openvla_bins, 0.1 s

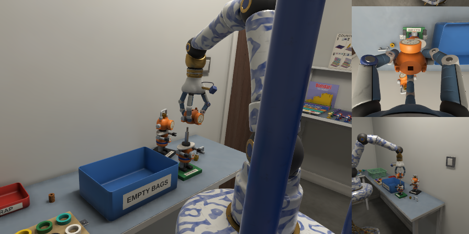R 60 -5 982, -5 96 29, -97 2 -26, 54, tips 0 -36 146, 32 18 146, -29 17 146. Base. Camera 1305, 6 -96 -28

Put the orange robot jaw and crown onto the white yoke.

125 131 127 128 128 128 71 128 128 128 128 128 128 128 128 128 128 128 128
